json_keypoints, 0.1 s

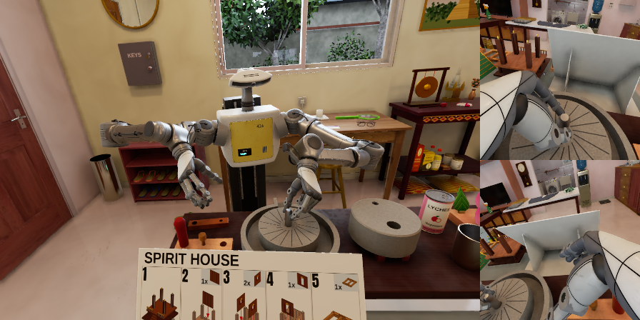R 585 -231 218, 30 68 -67, 91 -41 -1, 104, tips 9 -10 133, 25 112 135, 7 113 135, -11 113 131. L 654 -14 133, 13 -62 -77, -98 -20 -1, 11, tips 15 -31 134, 18 -68 136, 7 -48 67, -11 -47 60. Base. Camera 1190 -239 570, -90 14 -41, 19 98 -7
{"right": {"points": [548.8, -312.1, 298.6, 529.0, -205.2, 218.6, 641.6, -256.4, 218.0], "thumb": [8.8, -10.0, 133.1], "index": [24.9, 112.3, 134.9], "middle": [6.5, 112.7, 135.3], "ring": [-11.4, 113.1, 131.3]}, "left": {"points": [638.3, 60.6, 225.7, 639.1, -17.2, 133.1, 669.3, -11.1, 133.3], "thumb": [15.4, -31.2, 133.9], "index": [17.6, -67.9, 135.6], "middle": [6.8, -48.5, 67.4], "ring": [-10.9, -47.1, 60.3]}, "base": [0.0, 0.0, 0.000]}

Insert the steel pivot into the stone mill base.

{"right": {"points": [548.8, -312.2, 298.5, 529.0, -205.3, 218.4, 641.6, -256.4, 217.8], "thumb": [8.8, -9.9, 133.1], "index": [24.9, 112.2, 134.9], "middle": [6.5, 112.7, 135.4], "ring": [-11.4, 113.0, 131.4]}, "left": {"points": [640.0, 60.3, 244.8, 638.4, -17.9, 152.1, 673.4, -10.8, 152.4], "thumb": [14.5, -27.9, 134.0], "index": [17.6, -71.4, 135.7], "middle": [6.8, -48.3, 67.8], "ring": [-10.9, -47.2, 60.3]}, "base": [0.0, 0.1, 0.000]}
